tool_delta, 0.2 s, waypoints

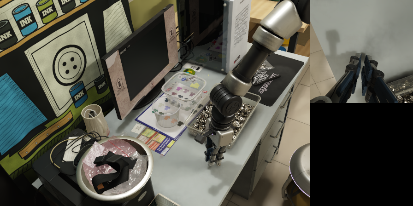R 99 872 647, -13 99 -5, -37 0 93, 9. Camera 923, -8 67 73, 99 12 0

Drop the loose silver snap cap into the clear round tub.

R499499502500500500501
